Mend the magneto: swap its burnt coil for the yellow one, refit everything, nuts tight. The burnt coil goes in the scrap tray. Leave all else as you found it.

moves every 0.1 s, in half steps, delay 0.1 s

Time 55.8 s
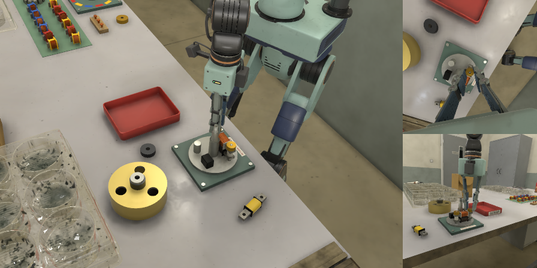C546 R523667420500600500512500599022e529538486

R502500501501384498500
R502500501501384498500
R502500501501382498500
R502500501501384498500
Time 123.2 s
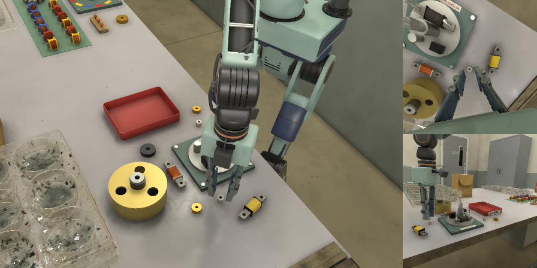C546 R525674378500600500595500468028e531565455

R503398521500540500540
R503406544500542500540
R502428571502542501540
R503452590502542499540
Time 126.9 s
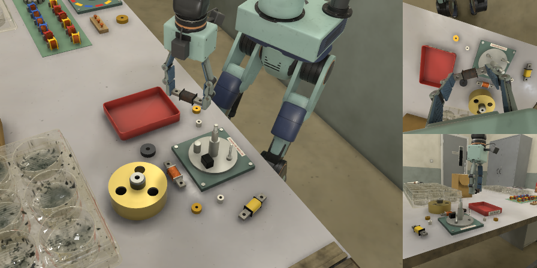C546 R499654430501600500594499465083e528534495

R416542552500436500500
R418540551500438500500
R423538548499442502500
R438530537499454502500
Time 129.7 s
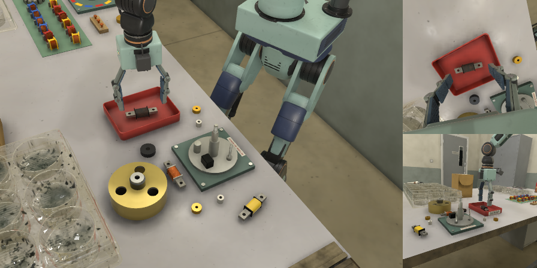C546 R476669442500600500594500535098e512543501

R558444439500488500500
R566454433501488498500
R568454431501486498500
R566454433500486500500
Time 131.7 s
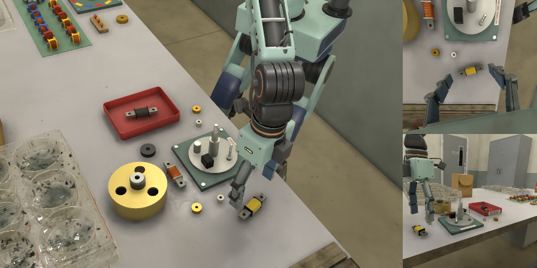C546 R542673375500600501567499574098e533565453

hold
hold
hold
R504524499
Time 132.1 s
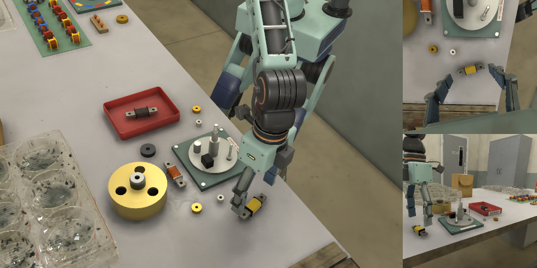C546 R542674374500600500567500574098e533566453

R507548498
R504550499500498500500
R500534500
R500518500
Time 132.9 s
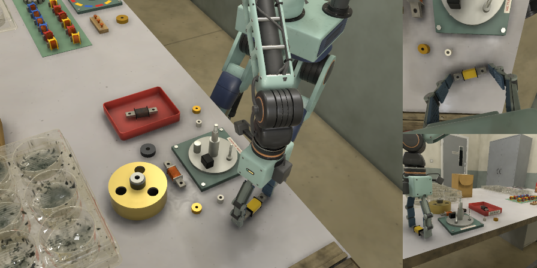C546 R543684374500600500566500575097e533571450

hold
hold
hold
hold
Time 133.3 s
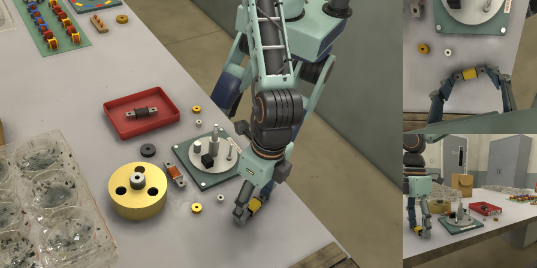C546 R543684374500600500566500575083e533571450

R500500500498500499492
hold
R500500500500500500500
hold
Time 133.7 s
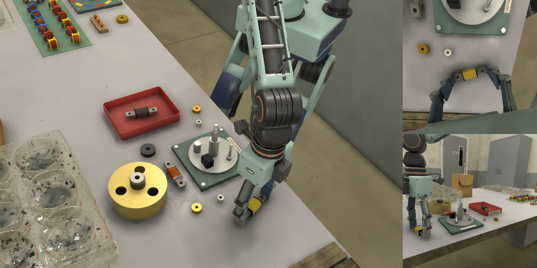C546 R543684374500600500566500575083e532570451

hold
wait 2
R500476500
R499448504500496500500
R493424519500480500500e487458534
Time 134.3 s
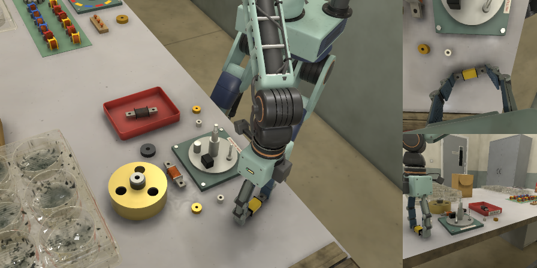C546 R543680374500600500566500575083e533568452

R485416533500464500500e477448548
R478416550502446501500e472444557
R476422560502434499500
R474428566502430499500
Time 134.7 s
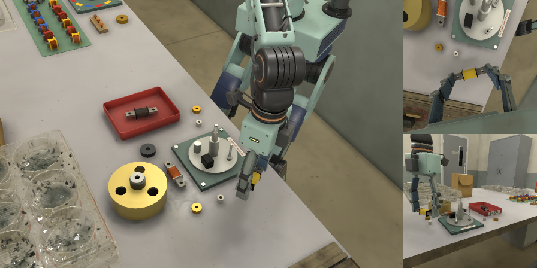C546 R540665381500600499544501590083e529558461

R471434569502430499500
R469450579502428501500
R465468586502428501500
R465486586502432499500
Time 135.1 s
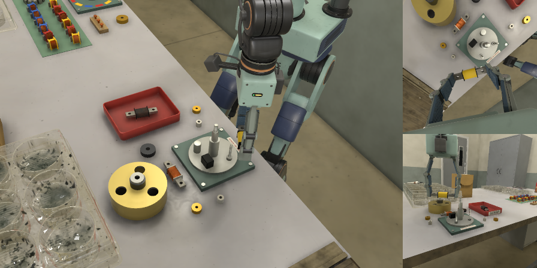C546 R533650399500600499485501599083e521545482

R467502578502440499500
R478522552502460499500e473500538
R489532524502480501500e477512508
R497526505e488510497
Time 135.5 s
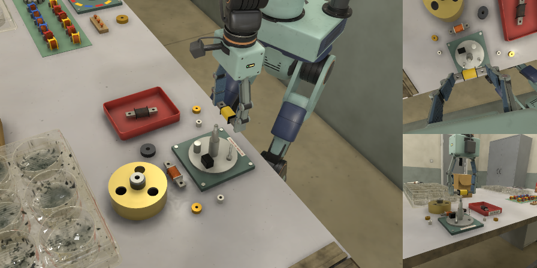C546 R527651412500600499451501587083e517543491

Re499502498
R502498501500500500500
R500498500
R500504500
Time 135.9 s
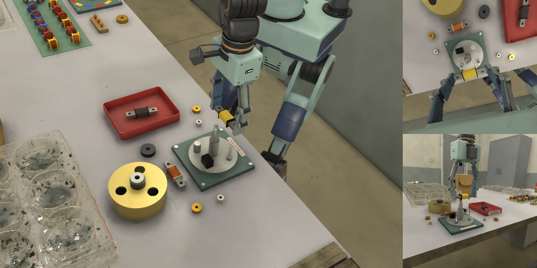C546 R527654413500600500448500586083e516544491

R500528500
R500552500
R500558500
R499548502
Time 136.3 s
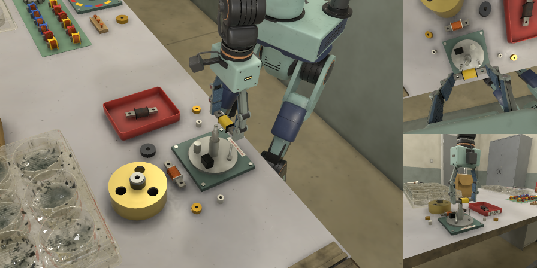C546 R527662413500600500448500586083e514548487

R499536502
R500524500
hold
hold
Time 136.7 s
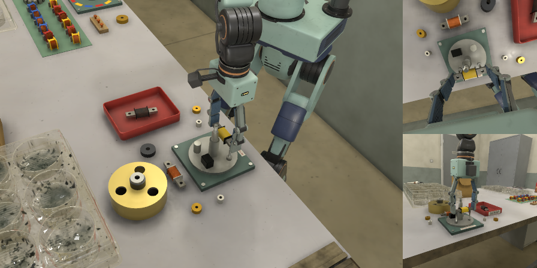C546 R527669413500600500448500586083e513550485

R500498500
hold
R500504500
R500520500
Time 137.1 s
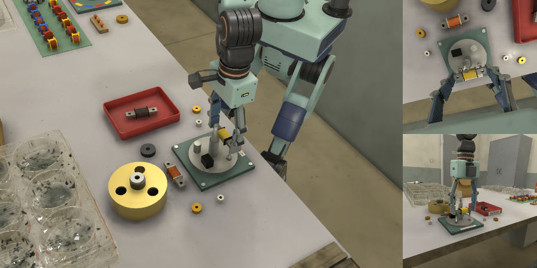C546 R527669413500600500448500586083e513550485

R500538500
R500540500
R500532500
R500518500
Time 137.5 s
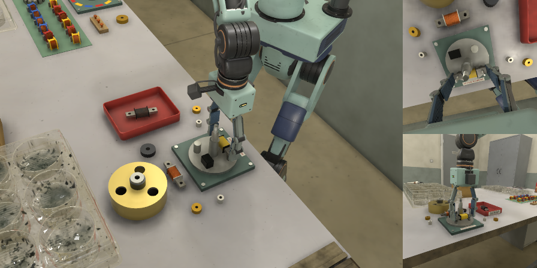C546 R527677413500600500448500586083e511554481

R500510500500498500515
hold
R500500500500500500500
hold
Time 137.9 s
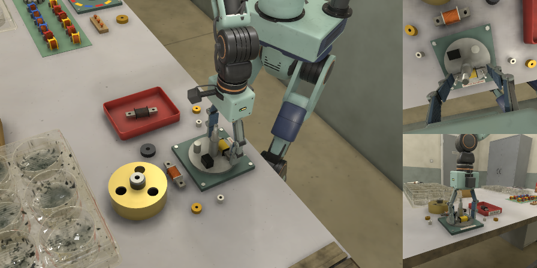C546 R527678413500600500448500585098e511554481

R500500500
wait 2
R499472502
R499440502
R500410500
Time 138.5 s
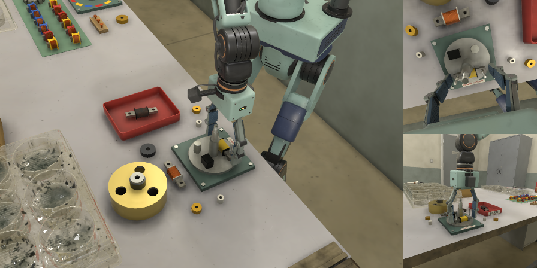C546 R527676413500600500448500585098e512553482

R499396502500502500460
R493396513500508500460e519456553
R484408531501516498460e519458559
R465448561502532499460
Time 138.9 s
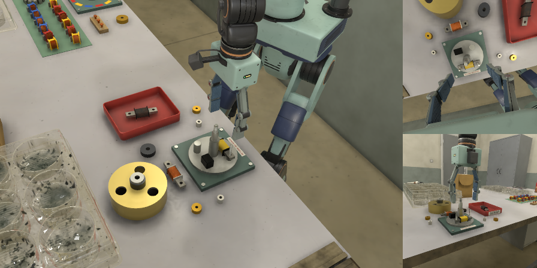C546 R526655414499600499450500587085e516543492

R451492584502548499460
R447530589500556500470
R454554581500556500500
R468578558502554501500
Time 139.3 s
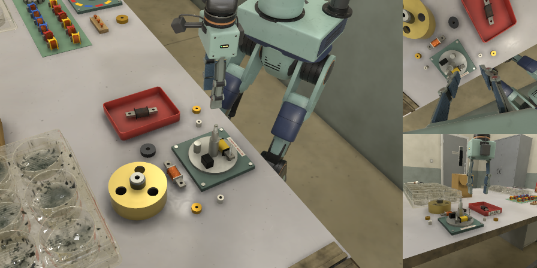C546 R516653432500600499485501599047e521535507

R481592534502552501500
R493580513500542500500
R497558503500528500500
R499528502499514502500
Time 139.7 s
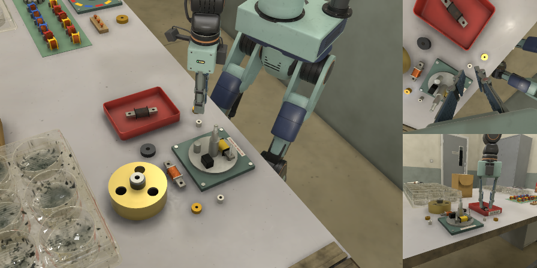C546 R512669438501600500518500598028e518538502

R500508500
hold
hold
R500500500
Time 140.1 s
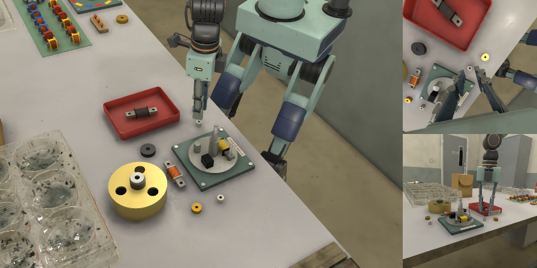C546 R512672438500600500524500597028e518539500

hold
R500514500
R498538499
R500548500
R500540500
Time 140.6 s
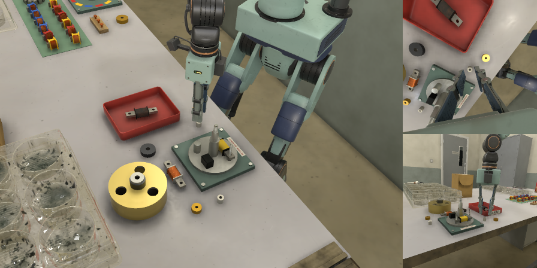C546 R512678439500600500524500597028e515542496

R500526500500500500500
R500512500
hold
hold
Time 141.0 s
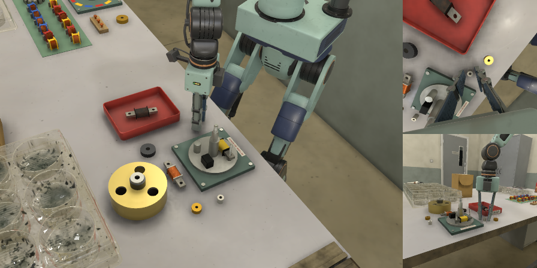C546 R512683439500600500524500597028e514544494

R500500500500500500484
hold
hold
hold
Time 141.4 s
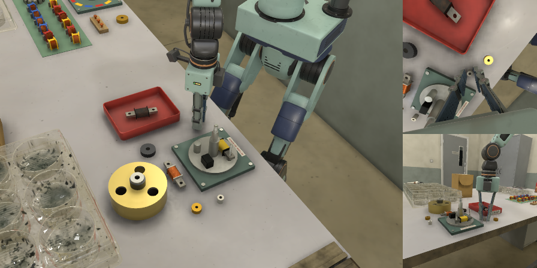C546 R512682439500600500524500597016e514544494

hold
hold
R501476498500508500500
R501452496500520500500
R506430491500536500500
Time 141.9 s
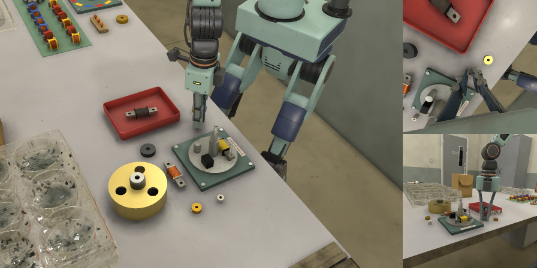C546 R512679438500600500528500596014e516541496

R511420480500550500500
R519420466500556500500
R527428453500556500500e538480496
R533444445501554498500
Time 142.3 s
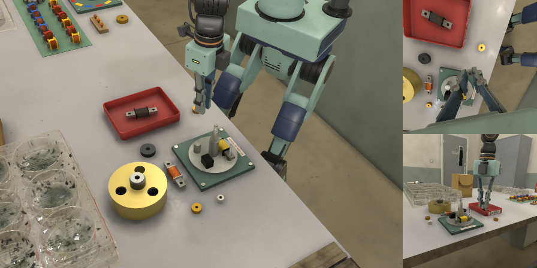C546 R514664434500600499557501582014e525535499

R535458439501550498500
R530472448500538500500
R520482464500526500500
R509490482500514500500
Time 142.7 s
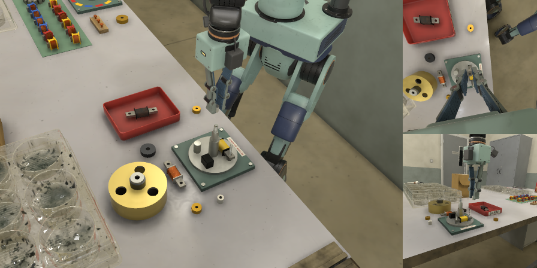C546 R522654421500600500584500555014e531534493

R502498494
hold
hold
hold
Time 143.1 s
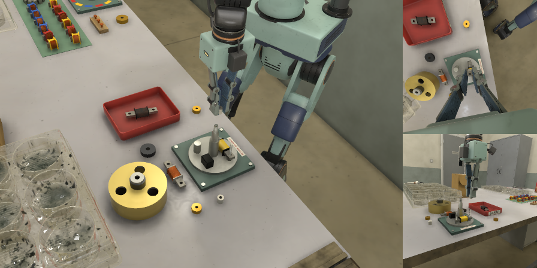C546 R523653420500600500586500552014e531534493

R500526500
R498550499
R498556499
R500546500
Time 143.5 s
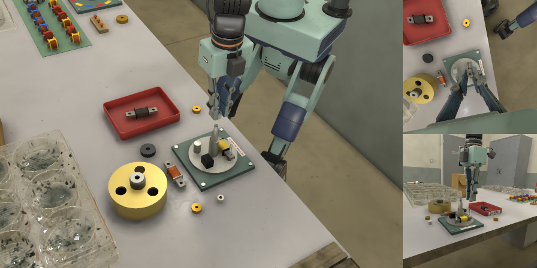C546 R522658420500600500586500552014e529536490

R500532500
R500522500
hold
R500502500
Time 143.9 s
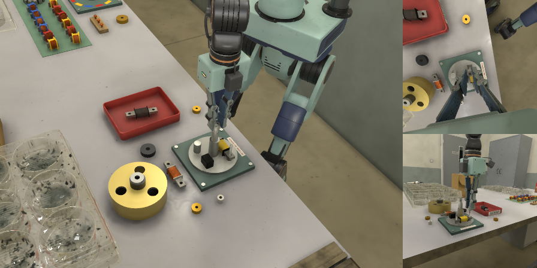C546 R522667420500600500586500552014e526539486

R500500500
hold
R500502500
R500516500
R500532500
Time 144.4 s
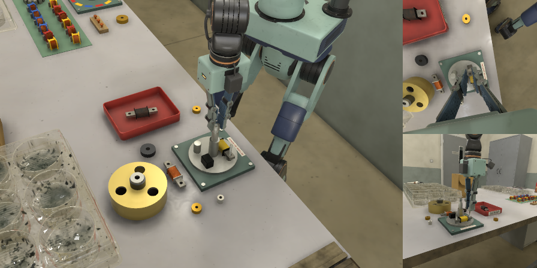C546 R522668420500600500586500552014e526540486

R500534500
R500524500
R500514500
R500508500500500500514
